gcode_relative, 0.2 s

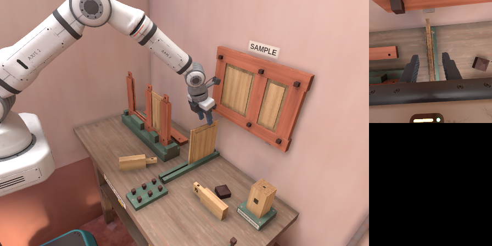R 731 -190 1009, 37 2 -93, 5 -100 0, 42. Base. Camera 148 -809 1503, 52 68 -52, 81 -58 5

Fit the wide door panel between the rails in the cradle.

G91 G1 X-0.8 Y0.0 Z-8.5 A0.9 B-0.3 C0.0 S41.5
